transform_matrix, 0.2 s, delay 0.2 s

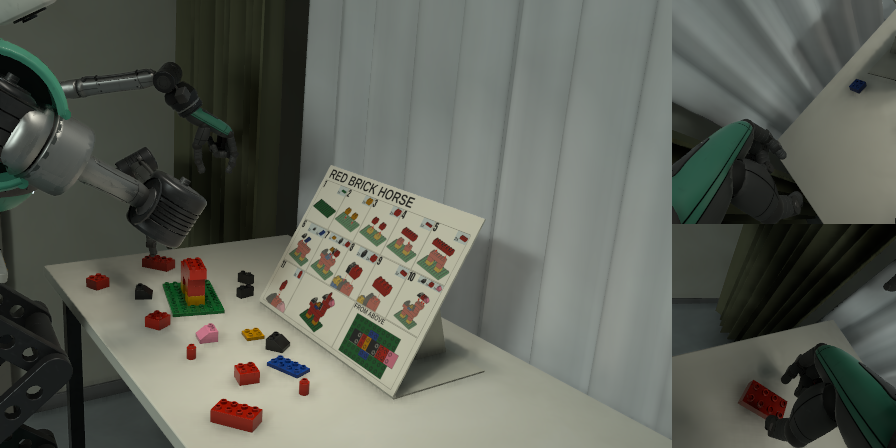R 405 242 48, -1 0 -100, 77 63 -1, 27, tips 15 17 124, 15 76 126, 6 44 74, -10 41 66, -22 39 59. L 545 298 203, -1 0 -100, -98 18 1, 29, tips 15 -17 124, 15 -77 125, 6 -44 74, -10 -40 66, -21 -39 59. Camera -11 -1219 537, 48 83 -27, 87 -49 6
right matrix: -0.632 0.775 -0.008 0.405 0.775 0.632 -0.002 0.242 0.003 -0.008 -1.000 0.048; gripper: 0.027; thumb: 0.015 0.017 0.124; index: 0.015 0.076 0.126; middle: 0.006 0.044 0.074; ring: -0.010 0.041 0.066; little: -0.022 0.039 0.059
left matrix: -0.182 -0.983 -0.005 0.545 -0.983 0.182 0.000 0.298 0.001 0.005 -1.000 0.203; gripper: 0.029; thumb: 0.015 -0.017 0.124; index: 0.015 -0.077 0.125; middle: 0.006 -0.044 0.074; ring: -0.010 -0.040 0.066; little: -0.021 -0.039 0.059

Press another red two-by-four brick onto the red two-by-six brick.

right matrix: -0.632 0.775 -0.005 0.404 0.775 0.632 0.000 0.240 0.003 -0.004 -1.000 0.035; gripper: 0.026; thumb: 0.015 0.019 0.124; index: 0.015 0.074 0.126; middle: 0.006 0.043 0.074; little: -0.021 0.039 0.059
left matrix: -0.182 -0.983 -0.006 0.545 -0.983 0.182 0.000 0.299 0.001 0.006 -1.000 0.203; gripper: 0.028; thumb: 0.015 -0.016 0.124; little: -0.022 -0.039 0.059
